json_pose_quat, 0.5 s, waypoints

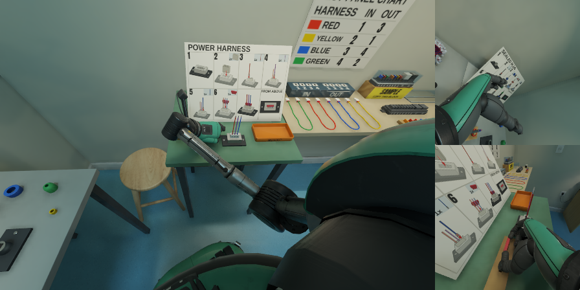R 518 -255 25, 51 -25 -82, -42 -91 2, 18, tips 17 23 106, 17 68 108, 6 44 68, -10 41 61, -21 40 55. L 218 549 264, 90 -42 13, -44 -87 20, 96, tips 15 12 123, 21 -106 124, 4 -106 125, -13 -107 122, -28 -104 102. Base. Head -29 45. Camera 119 -39 500, 53 -34 -78, -48 -87 6
{"right": {"position": [0.518, -0.255, 0.025], "rotation": [0.071, 0.934, -0.201, 0.288], "gripper": 0.018, "thumb": [0.017, 0.023, 0.106], "index": [0.017, 0.068, 0.108], "middle": [0.006, 0.044, 0.068], "ring": [-0.010, 0.041, 0.061], "little": [-0.021, 0.040, 0.055]}, "left": {"position": [0.218, 0.549, 0.264], "rotation": [0.238, 0.655, -0.079, 0.713], "gripper": 0.096, "thumb": [0.015, 0.012, 0.123], "index": [0.021, -0.106, 0.124], "middle": [0.004, -0.106, 0.125], "ring": [-0.013, -0.107, 0.122], "little": [-0.028, -0.104, 0.102]}, "base": [0.000, 0.000, 0.000], "head": [-0.506, 0.792]}

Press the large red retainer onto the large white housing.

{"right": {"position": [0.518, -0.256, 0.036], "gripper": 0.016, "thumb": [0.016, 0.023, 0.106], "index": [0.017, 0.065, 0.107]}}
